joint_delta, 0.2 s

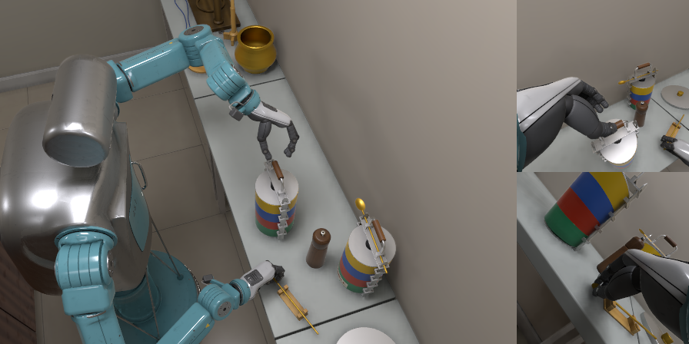R joints 6 44 -26 122 14 -34 21, 478 -189 23, 44 14 -89, 77 44 45, 2, tips 15 38 126, 21 55 126, 4 55 126. L joints 101 27 -67 110 65 -86 96, 514 9 336, 2 -48 -88, -99 -11 4, 34, tips 15 -22 125, 21 -71 126, 4 -71 126. Torso joints 276. Base. Camera 355 -643 1247, 9 55 -83, 99 -15 1

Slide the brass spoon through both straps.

R500500500499500500500498t501510496i499496498m500496498 L500500500500500500500501t500500500i500500500m500500500 B500500500
